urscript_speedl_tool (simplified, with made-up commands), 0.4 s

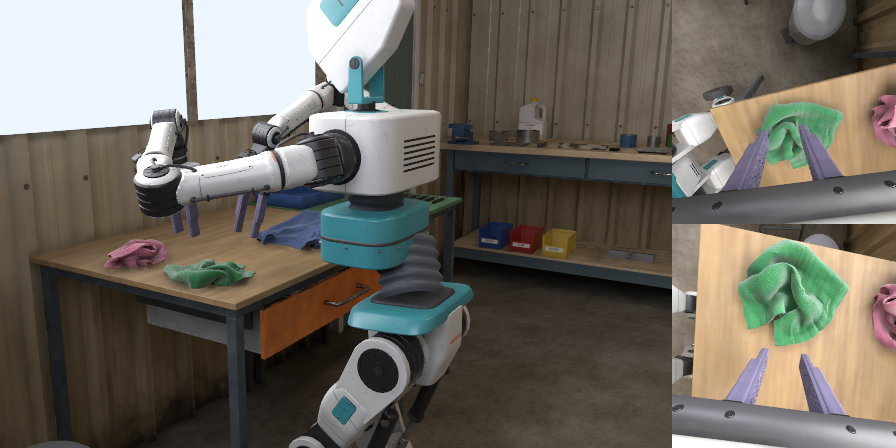R -239 399 1717, -23 97 -5, -80 -16 57, 48. L -359 357 1545, 9 98 15, -80 -2 60, 47. Base. Camera 1303, 0 22 98, 100 0 0

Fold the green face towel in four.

right: speedl(in_tool([0.017, 0.001, 0.037, 0.11, -0.22, 0.59]), a=5)
right: rq_move(165)
left: speedl(in_tool([0.011, -0.025, -0.003, 0.00, 0.00, -0.44]), a=5)
left: rq_move(161)
set_base([0.000, 0.000, 0.000])
